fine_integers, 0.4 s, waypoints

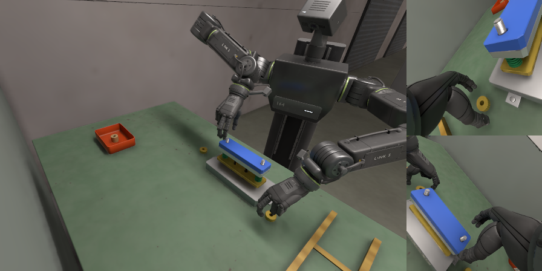R 497 -145 1005, -1 -1 -100, 100 -10 -1, 59, tips 13 3 105, 20 75 106, 6 75 106, -8 34 54, -18 33 49. L 616 62 890, 0 0 -100, -69 72 0, 59, tips 13 -3 105, 20 -75 106, 6 -75 106, -8 -34 55, -18 -32 50. Camera 1062 68 1368, -74 -40 -54, -51 86 7
49691,-14470,100531,23246,21092,-185,5891,1299,340,10484,1968,7488,10558,582,7493,10582,-801,3429,5394,-1821,3327,4939,61631,6226,89013,11692,-29125,10,5907,1282,-343,10466,1959,-7493,10578,588,-7526,10560,-810,-3357,5529,-1786,-3244,4986

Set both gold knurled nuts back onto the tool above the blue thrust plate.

46955,-23112,96108,20945,23392,-134,5865,1297,304,10483,1970,7538,10556,576,7524,10580,-800,3421,5541,-1805,3330,4947,61655,6165,89040,11699,-29129,-8,5903,1278,-299,10469,2005,-7528,10575,582,-7557,10556,-813,-3347,5495,-1769,-3246,4997
